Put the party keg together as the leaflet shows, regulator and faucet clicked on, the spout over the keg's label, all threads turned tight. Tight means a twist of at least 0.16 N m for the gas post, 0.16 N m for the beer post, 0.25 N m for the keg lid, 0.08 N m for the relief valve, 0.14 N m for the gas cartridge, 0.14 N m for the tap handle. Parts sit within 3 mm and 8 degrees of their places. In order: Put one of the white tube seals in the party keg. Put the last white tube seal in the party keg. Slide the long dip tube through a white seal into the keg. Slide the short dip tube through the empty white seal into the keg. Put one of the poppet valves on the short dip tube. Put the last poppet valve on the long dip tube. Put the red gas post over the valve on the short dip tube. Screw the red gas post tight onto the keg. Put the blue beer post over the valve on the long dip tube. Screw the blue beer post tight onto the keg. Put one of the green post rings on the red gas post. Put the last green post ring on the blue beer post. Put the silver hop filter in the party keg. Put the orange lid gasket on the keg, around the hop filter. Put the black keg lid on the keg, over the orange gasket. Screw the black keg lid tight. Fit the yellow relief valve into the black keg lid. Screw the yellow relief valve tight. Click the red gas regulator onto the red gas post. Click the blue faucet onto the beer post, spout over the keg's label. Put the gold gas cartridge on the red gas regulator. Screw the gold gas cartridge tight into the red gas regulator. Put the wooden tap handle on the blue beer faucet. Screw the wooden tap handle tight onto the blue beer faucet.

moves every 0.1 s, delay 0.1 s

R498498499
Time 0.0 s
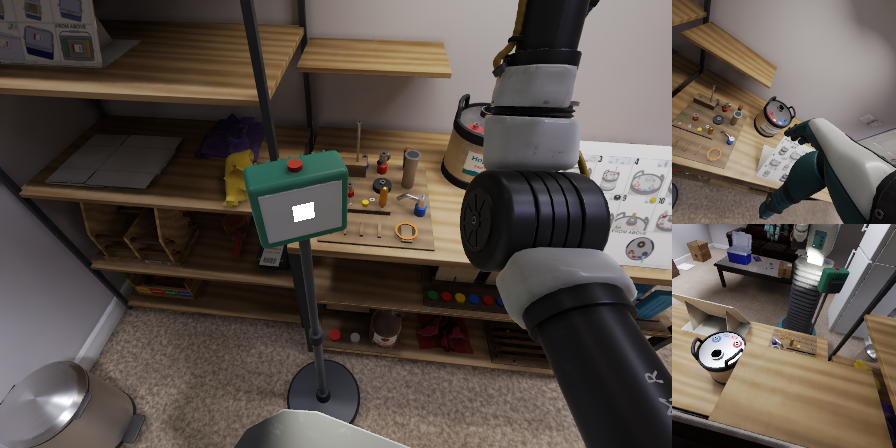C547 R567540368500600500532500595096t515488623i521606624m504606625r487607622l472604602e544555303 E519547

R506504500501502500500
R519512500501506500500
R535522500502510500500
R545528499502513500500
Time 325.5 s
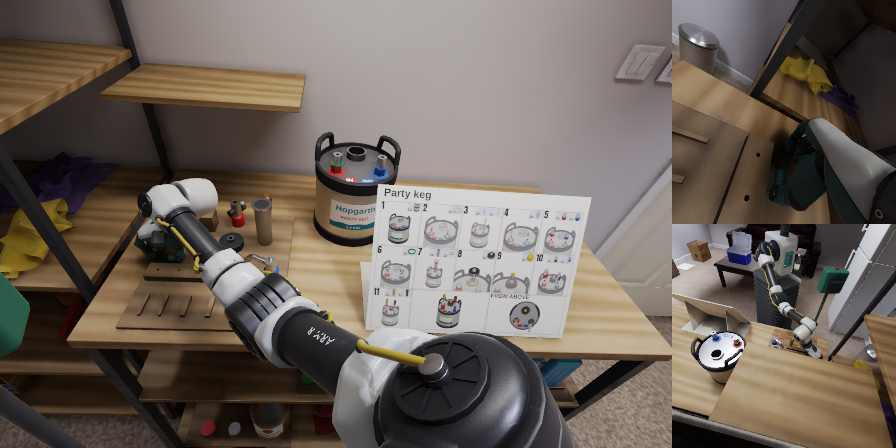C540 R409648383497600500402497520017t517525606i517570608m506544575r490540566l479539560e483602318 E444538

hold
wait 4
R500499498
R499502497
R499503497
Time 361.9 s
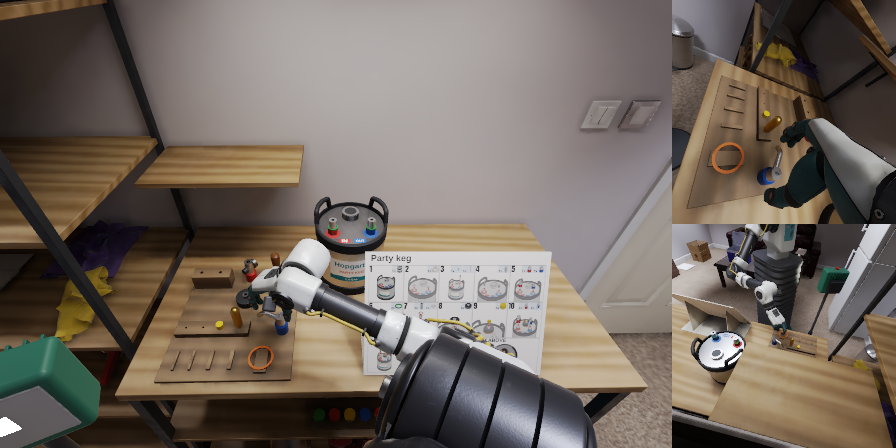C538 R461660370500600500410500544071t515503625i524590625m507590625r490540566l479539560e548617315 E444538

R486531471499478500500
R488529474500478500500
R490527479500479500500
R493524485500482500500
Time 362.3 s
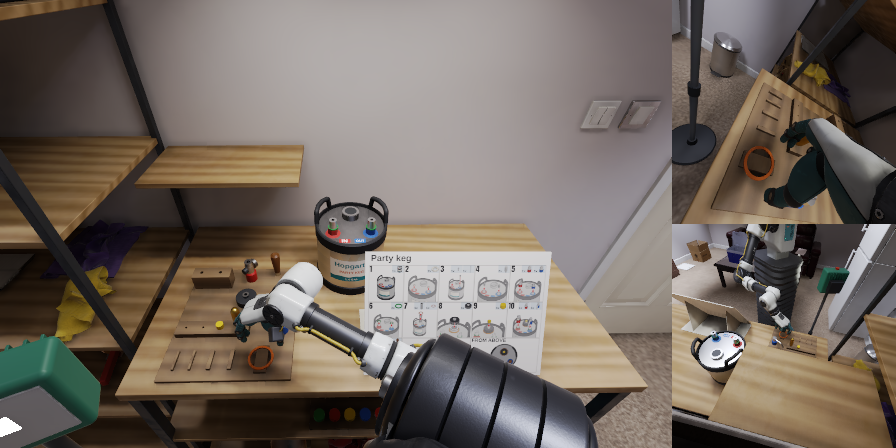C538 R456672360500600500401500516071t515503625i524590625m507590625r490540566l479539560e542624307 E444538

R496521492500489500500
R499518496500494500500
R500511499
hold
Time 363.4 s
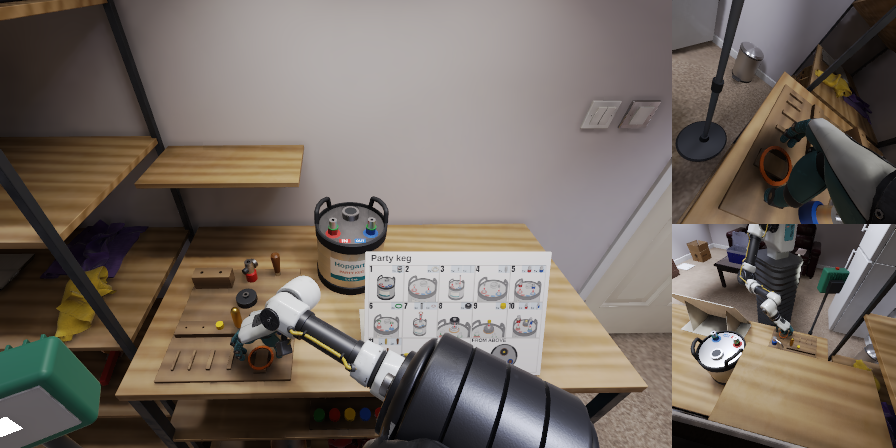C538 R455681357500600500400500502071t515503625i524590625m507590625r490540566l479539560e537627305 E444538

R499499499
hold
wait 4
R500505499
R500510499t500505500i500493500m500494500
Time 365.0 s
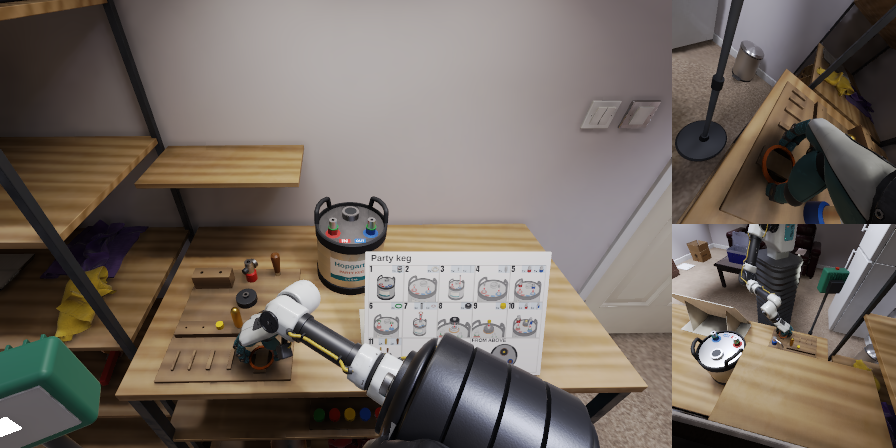C538 R455685357500600500400500502057t515510625i524581625m506582625r490540564l479539558e536628304 E444538

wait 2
R500487500r500501498l500501499
R500475501
R501461507
R503454514500501500500
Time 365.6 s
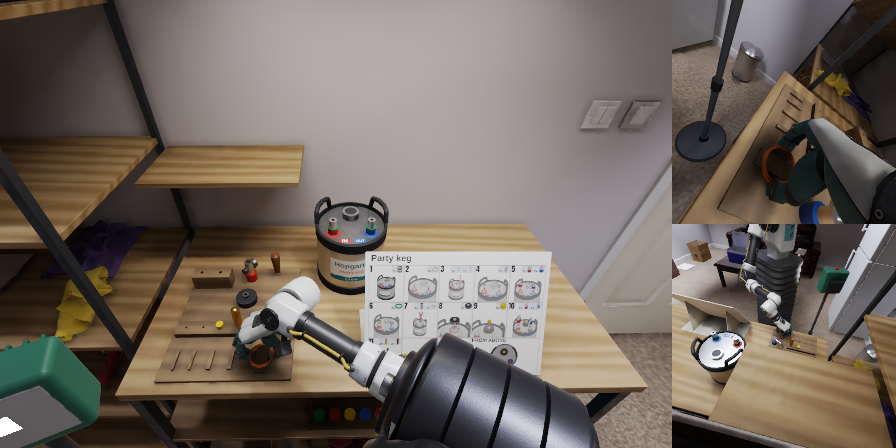C538 R455679358500600500400500502056t515510625i524581625m506582626r490541561l478540555e538626307 E444538

R505451524
R507453531500502500500
R509455536500502500500
R510456539500503500500
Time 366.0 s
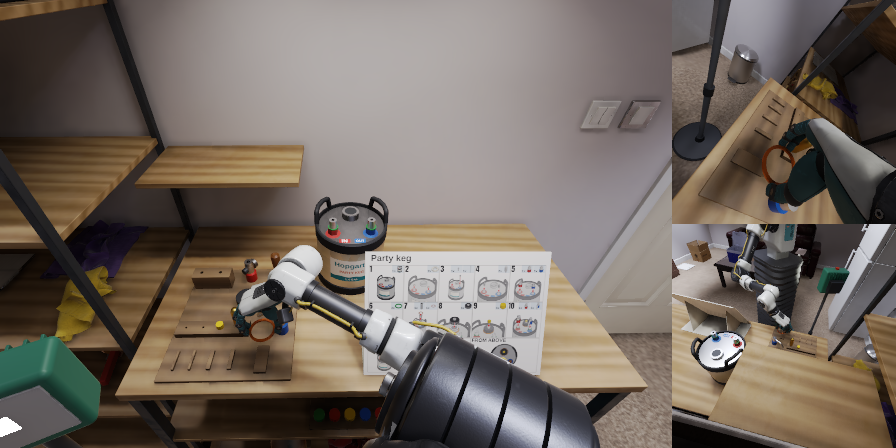C538 R457664366500600500400500503056t515510625i524581625m506582626r490541561l478540555e542619316 E444538

R512458539
R513458539500503500500
R513459537
R513461534500503500500t499505500
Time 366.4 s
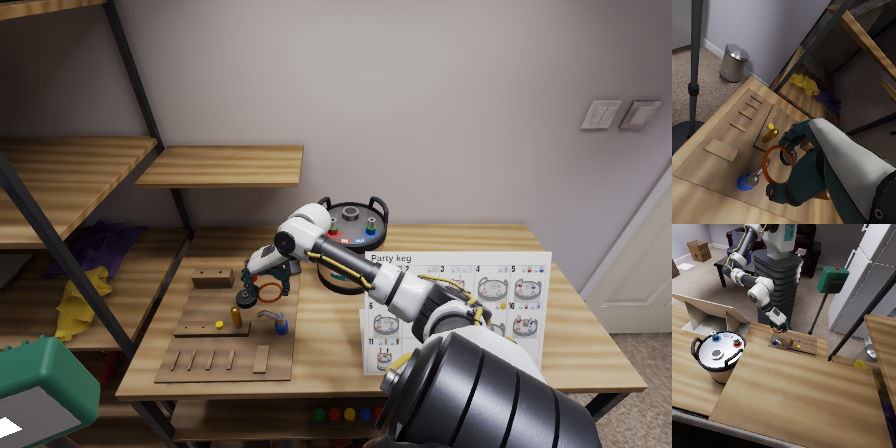C538 R461648380500600500400500507056t515510625i524581625m506582626r490541561l478540555e545606328 E444538

R511468527
R508475520500502500500
R504486510
R502493504
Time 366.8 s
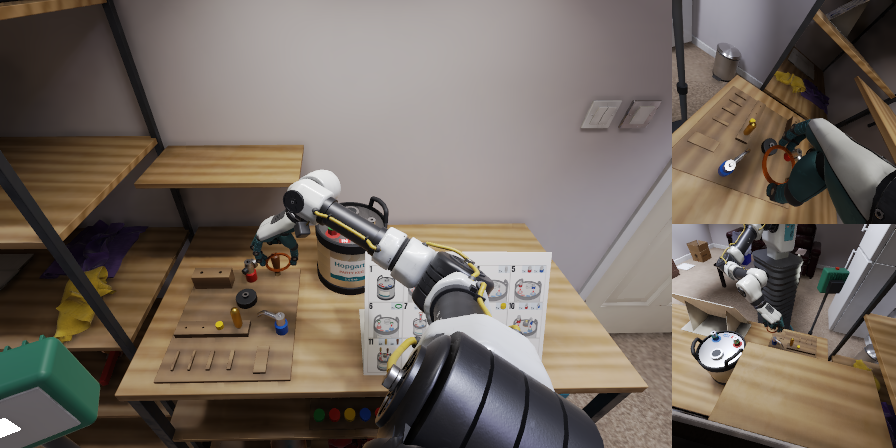C538 R465636392500600500400500509056t514510625i524581625m506582626r490541561l478540555e545597335 E444538

hold
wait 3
R499499498
hold
hold
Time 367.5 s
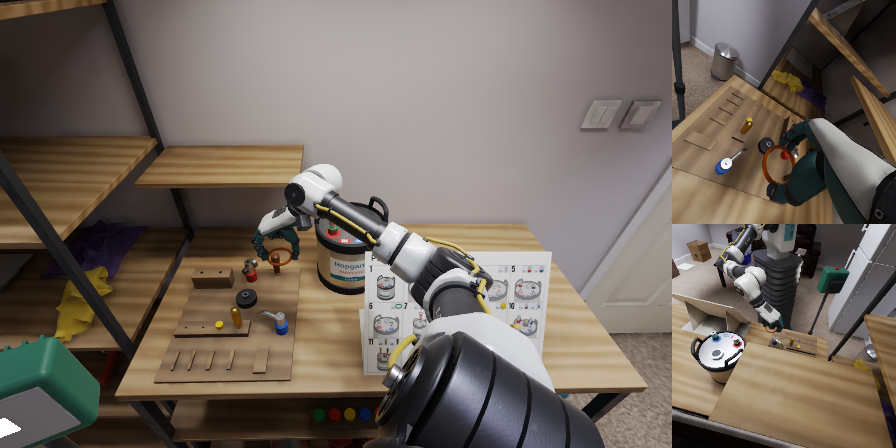C538 R466634393500600500400500510056t514510625i524581625m506582626r490541561l478540555e545596336 E444538

R500498498
hold
hold
hold
Rt501504500m501497499 B500497500
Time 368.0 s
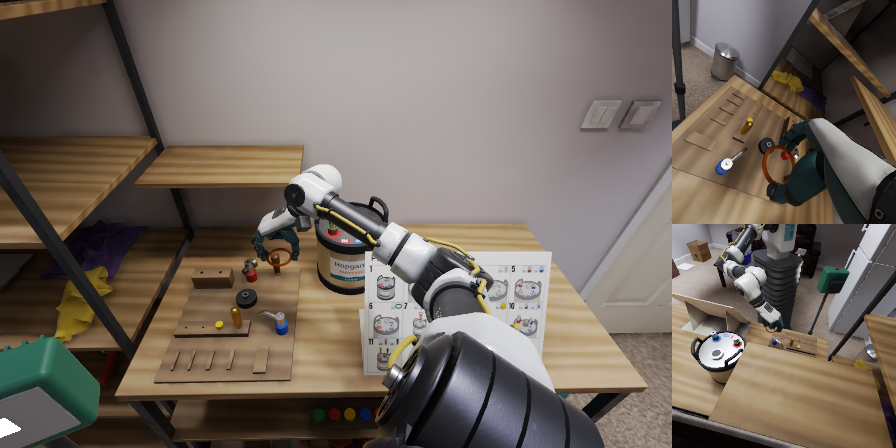C538 R466634393500600500400500510056t514510625i524581625m506582626r490541561l478540555e545596336 E444538

B499490500
B498479499
B498470499
B498464499
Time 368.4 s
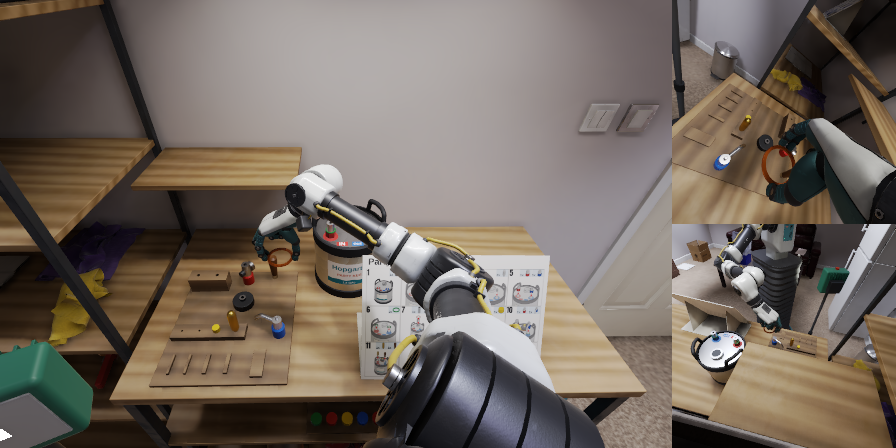C538 R467634394500600500400500510056t514510625i524580625m507581625r490541561l478540555e545596336 E444538

B497463499
B497465499
B498472499
B499483500
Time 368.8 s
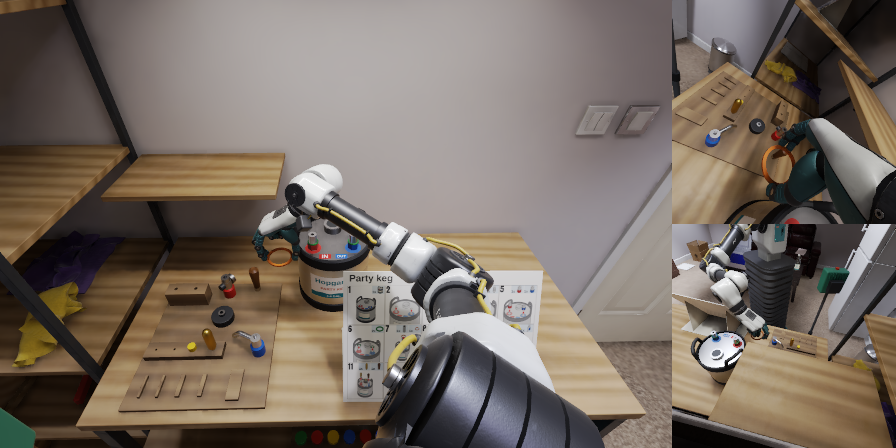C538 R465635393499600499401500510056t514510625i524580625m507581625r490541561l478540555e543596333 E444538

hold
hold
hold
hold
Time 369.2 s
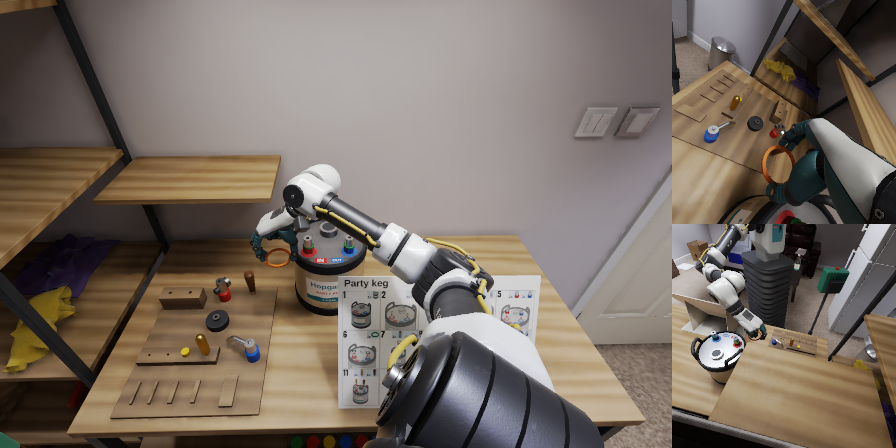C538 R465634392500600500400500510056t514510625i524580625m507581625r490541561l478540555e545596335 E444538

hold
hold
hold
hold
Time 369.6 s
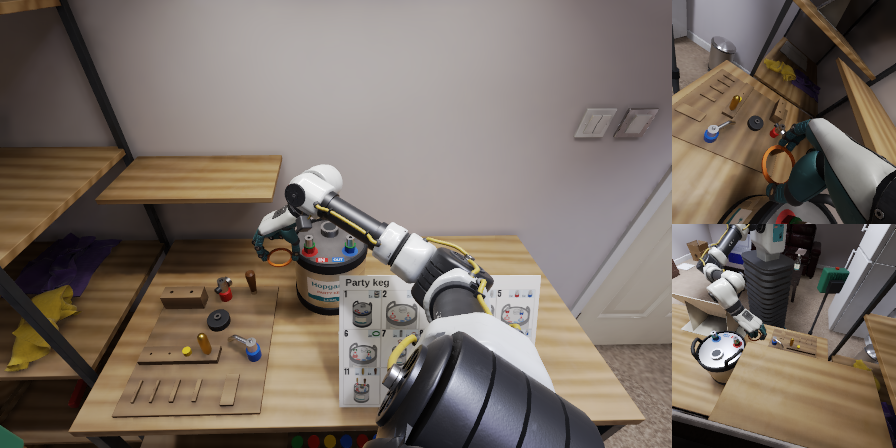C538 R466635393500600500400500510056t514510625i524580625m507581625r490541561l478540555e545596335 E444538

hold
hold
hold
R505486504500501500500
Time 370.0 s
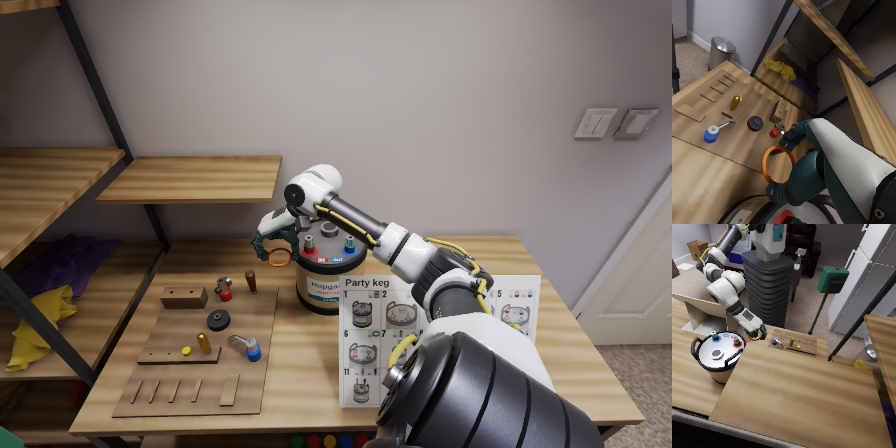C538 R466634393500600500400500510056t514510625i524580625m507581625r490541561l478540555e545596336 E444538

R511475512500502500500
R522468524500505500500
R531473533500508500500
R538481540500511500500
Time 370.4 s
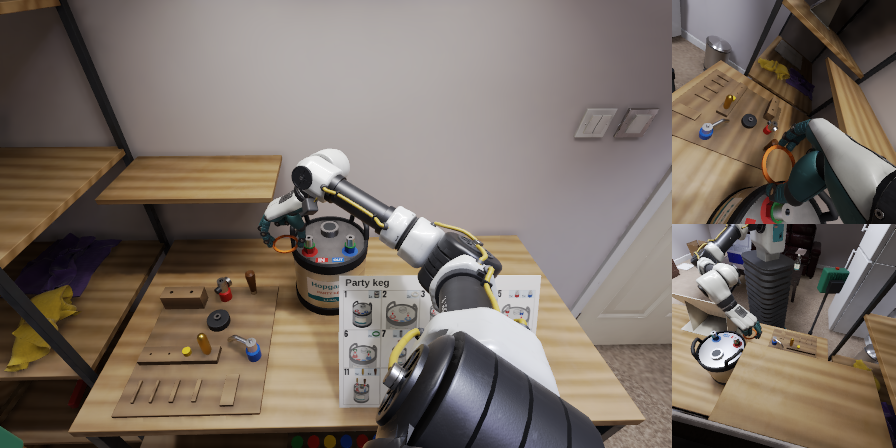C538 R471626399500600500401500514056t514510625i524580625m507581625r490541561l478540555e547591338 E444538

R540490542500512500500
R541499543500512500500
R539507541501512500500
R534515536501509500500
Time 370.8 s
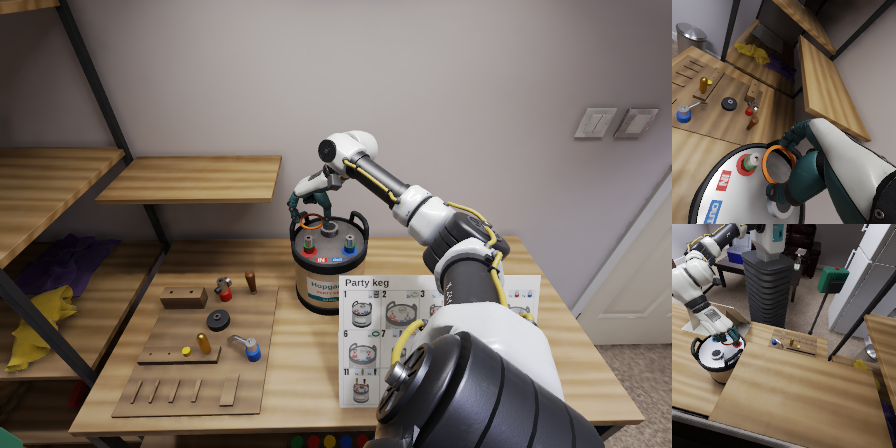C538 R486624416499600499404500529056t514510625i524580625m507581625r490541561l478540555e548583341 E444538

R527521527501506499500
R515522514t502505500m499498500
R506520504
R501511499
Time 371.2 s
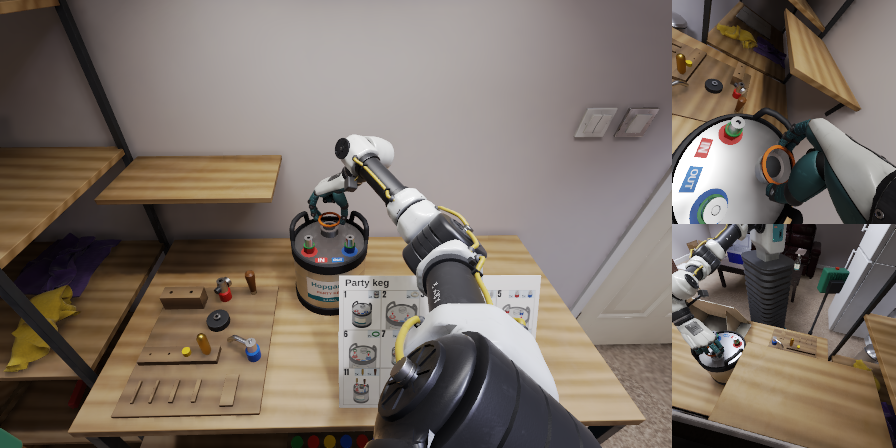C538 R495633426500600500407500536056t516510625i524580625m506581625r490541561l478540555e540586342 E444538

hold
R500498497500500500500t499505500
hold
hold
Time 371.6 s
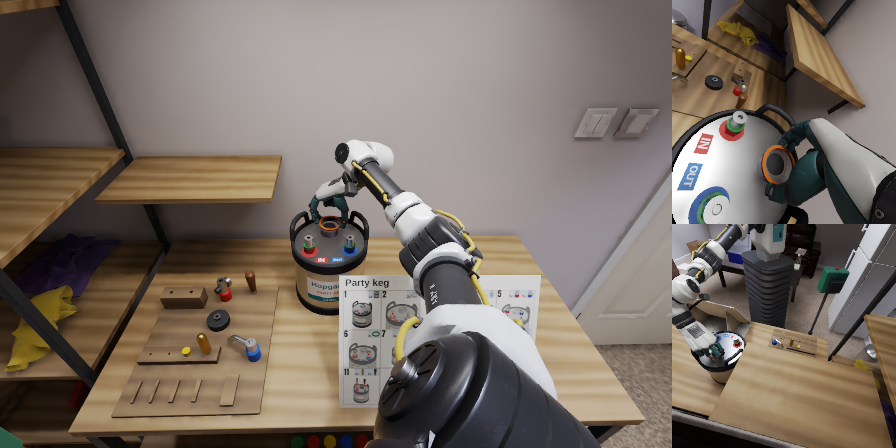C538 R496634426500600500407500536056t516510625i524581625m506581625r490541561l478540555e540586342 E444538

hold
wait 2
R500497497
hold
hold
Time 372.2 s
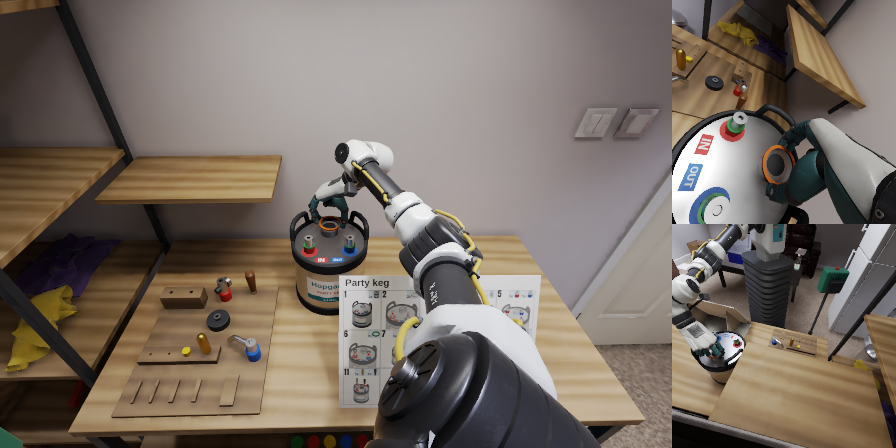C538 R495634426500600500407500536056t515510625i524580625m506581625r490541561l478540555e540586342 E444538

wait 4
R500499498
R499501498
R498502497
R498502497
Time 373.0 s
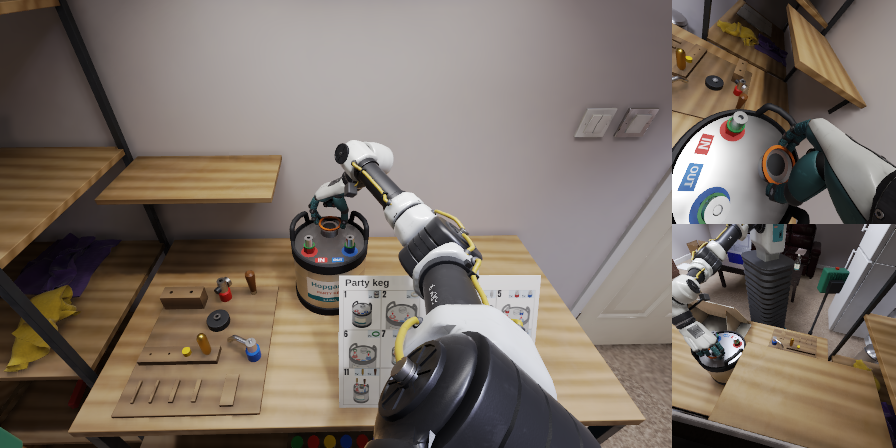C538 R495635426500600500407500536056t515510625i524580625m506581625r490541561l478540555e540586342 E444538

R499501498500500499500
R500500498
R500500498t499505500m501498500
R500501497500500500500
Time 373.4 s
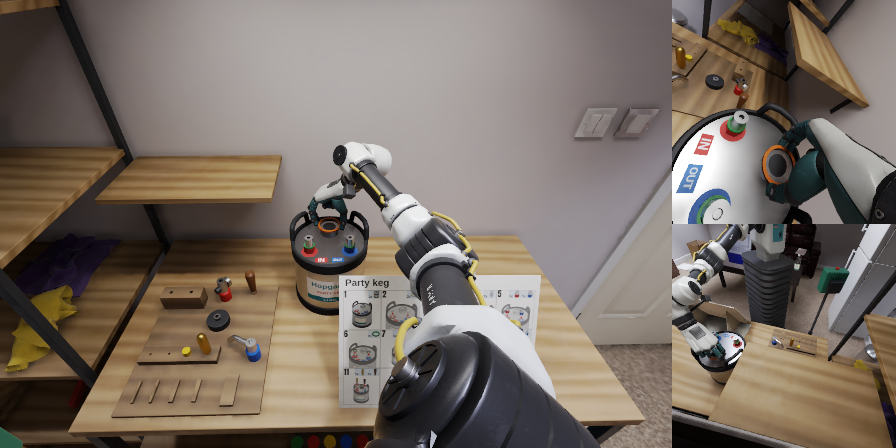C538 R495636426501600500407501536056t515510625i524580625m506581625r490541561l478540555e538587342 E444538

R500503497
R500503497
R500503498
hold
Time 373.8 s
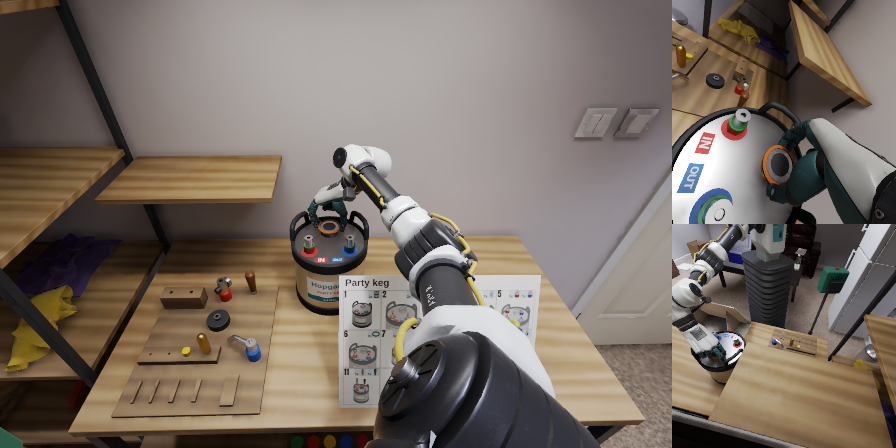C538 R495637426500600499407501536056t514510625i524580625m507582626r490541561l478540555e538588342 E444538

hold
hold
R501501497
R501505497t501503500i500498500m500498500
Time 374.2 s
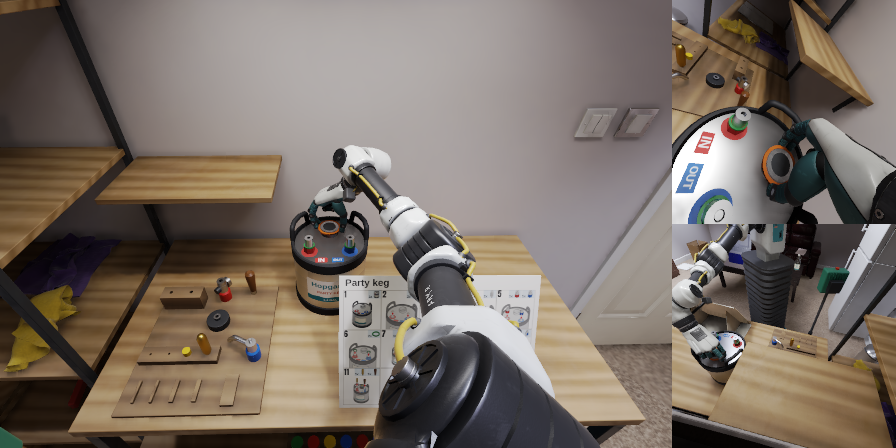C538 R495638426500600499407501536056t514510625i524580625m507581626r490541561l478540555e538588342 E444538

Rt500501500i500499500m500499500
Rt500499500i500501500m500501500
Rt500497500i500503500m500503500
Rt500496500i500504500m500504500
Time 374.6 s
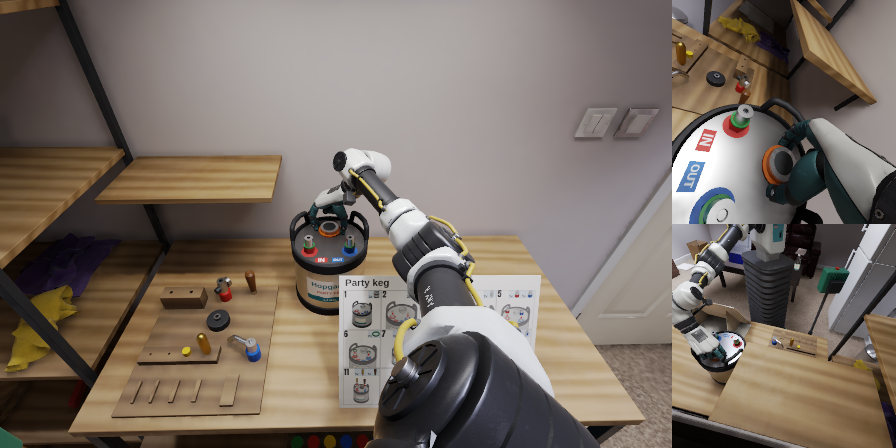C538 R495640425500600499407501536058t514509625i524581626m507582626r490541561l478540555e537589342 E444538

R500498498t500497500
Rt501500500i500504500m500504500r500500502l500500502
Rt501501500l500499502
Rr500500503l501499503
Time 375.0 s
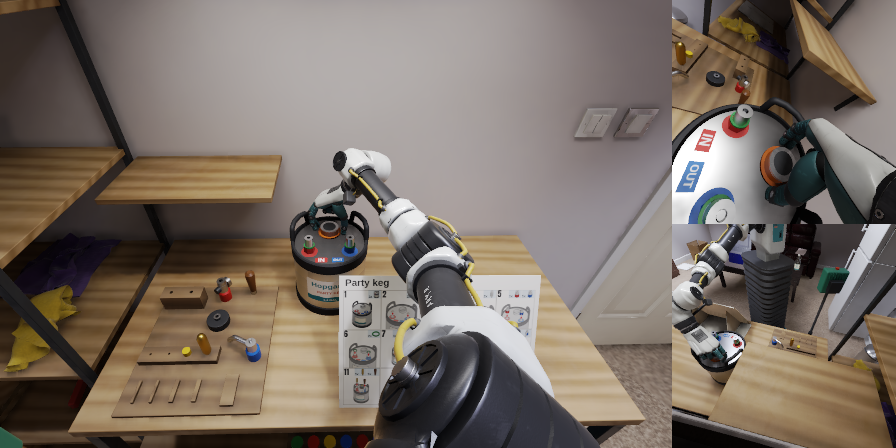C538 R495640426500600499407501536065t514506625i524586626m507587626r490541562l478540556e537589342 E444538

Rm499500500
Rr500500502l500500502
Rr500500502
Rl500500501
Rr500499501
R500491497t500498500i500501500m500501500
R500479497
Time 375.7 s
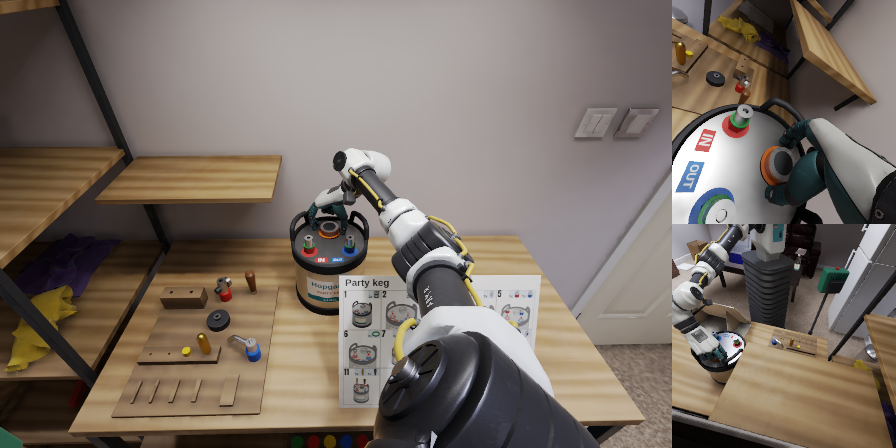C538 R495640426500600499407501536065t515507625i524587626m506587626r490541565l479539559e537589342 E444538

R496465494
R488456486
R477458476
R466470467
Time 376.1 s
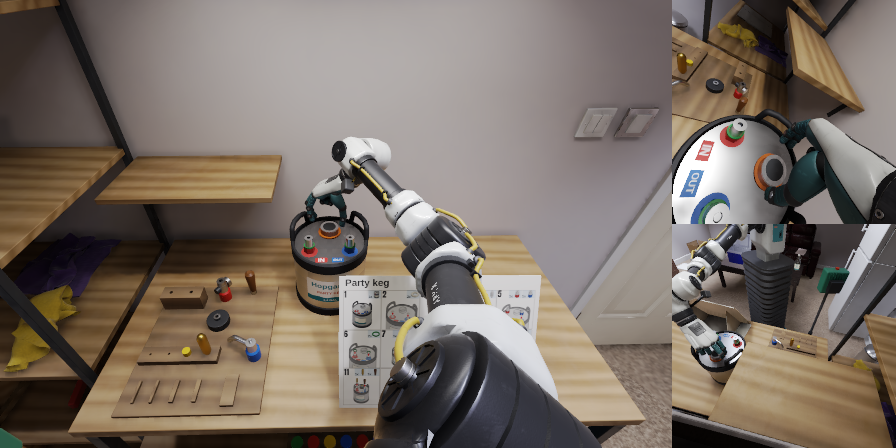C538 R493629424501600500407501536068t515505625i524588626m506588626r490540566l479539559e542585342 E444538

R457485461500501500500
R454498460
R453507462500502501500
R452514464499503501500
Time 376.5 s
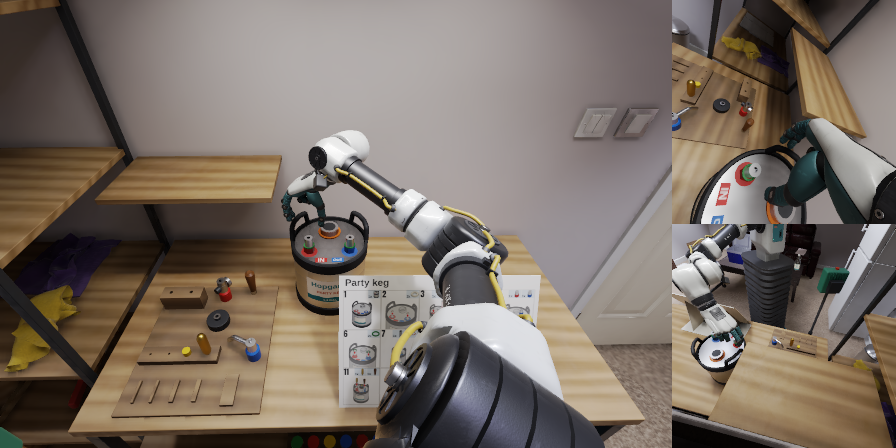C538 R477623409501600500407501537068t515505625i524588626m506588626r490540566l479539559e547588339 E444538

R453520466499504501500
R453523468500505500500
R454527471501505500500
R455530473500506500500
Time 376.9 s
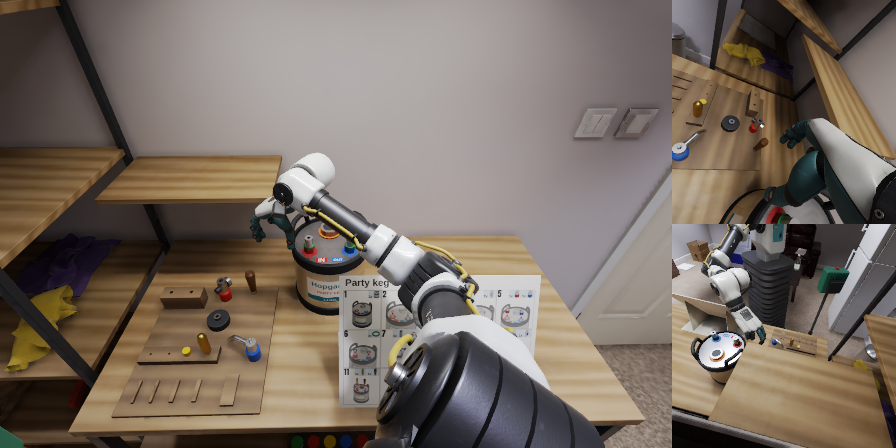C538 R461630398500600499409500541068t515505625i524588626m506588626r490540566l479539559e538601334 E444538

R456534475500506500500
R456536478500507500500
R458539481501508500500
R459540484501509500500
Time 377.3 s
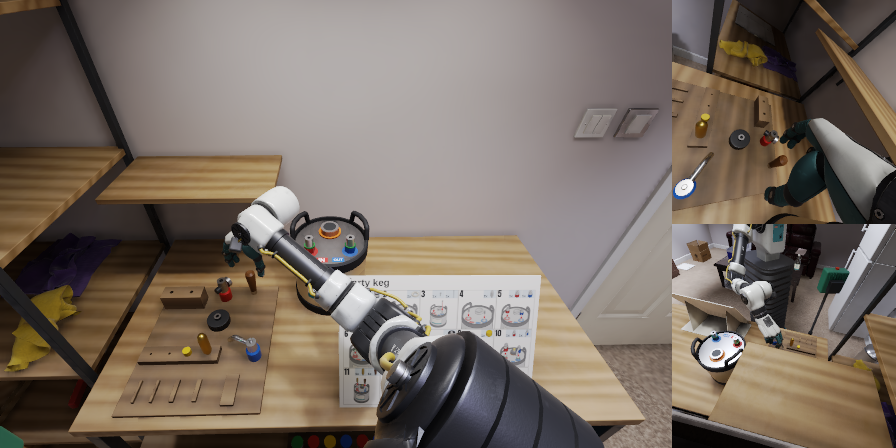C538 R444643389500600499413501549068t515505625i524588626m506588626r490540566l479539559e519616323 E444538

R461543487501510500500
R463545490501510500500
R469546493501510500500
R475546496501508500500
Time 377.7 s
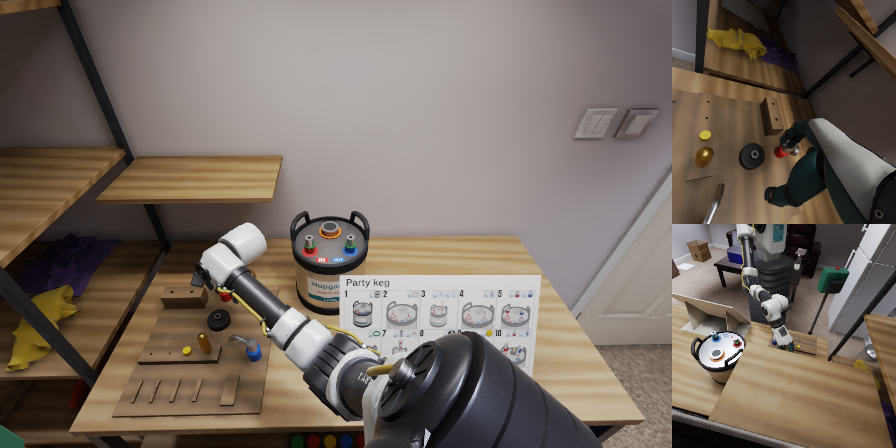C538 R429659384500600499419501559068t515505625i524588626m506588626r490540566l479539559e501622312 E444538

R484539499501506500500
R492530500
R499517500
R501507500
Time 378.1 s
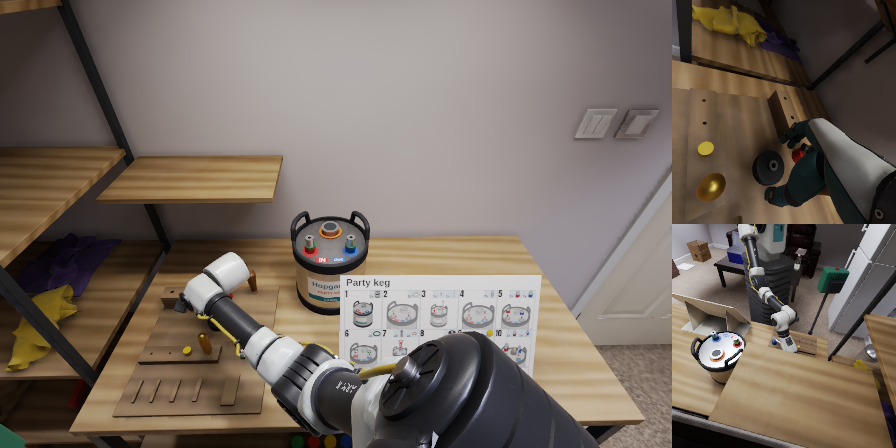C538 R422675383500600499425501566068t515505625i524588626m506588626r490540566l479539559e492621308 E444538

hold
hold
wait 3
R501498500
hold
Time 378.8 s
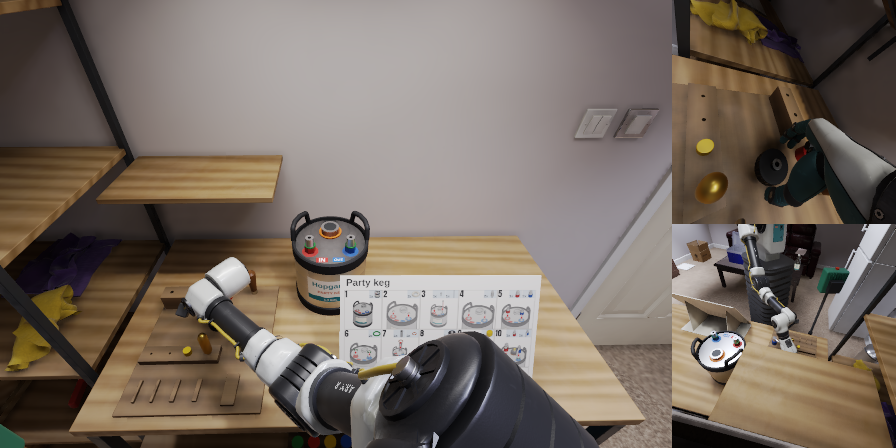C538 R421678383500600500425500566068t515505625i524588626m506588626r490540566l479539559e491621308 E444538

hold
hold
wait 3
R501505499
R501512499
